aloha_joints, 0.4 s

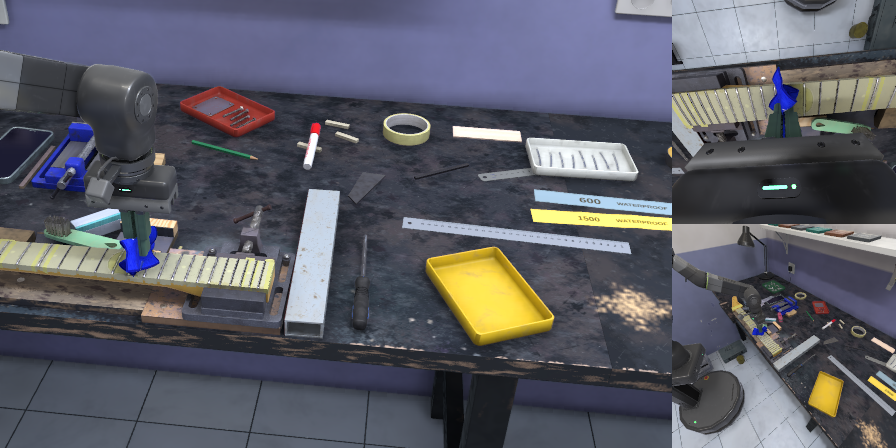R joints -13 39 79 0 61 -14, 590 55 96, 1 0 -100, -46 89 0, 3. Torso joints 466. Camera -52 -660 785, 70 43 -57, 55 -84 4
[-0.225, 0.684, 1.383, -0.001, 1.068, -0.250, 0.03, 0.466]

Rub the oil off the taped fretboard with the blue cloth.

[-0.225, 0.704, 1.396, 0.000, 1.036, -0.254, 0.04, 0.466]
